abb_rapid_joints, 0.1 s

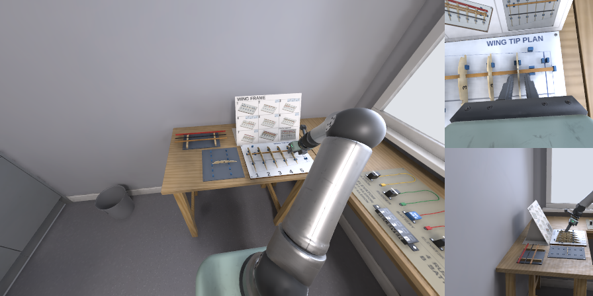R joints 43 40 6 94 29 27 117, 582 -348 880, 46 0 -89, 0 -100 0, 24. Torso joints 485. Base. Camera 14 140 1501, 72 -9 -69, -12 -99 0
MoveAbsJ [43.0,40.4,6.4,93.7,29.0,27.1,117.5], vmax, fine, tool0;
g_MoveTo 23.8;
Set_torso [484.6];
Set_base [0.0,0.0,0.0];

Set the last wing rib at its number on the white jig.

MoveAbsJ [42.9,40.2,6.3,93.6,28.9,27.3,117.6], vmax, fine, tool0;
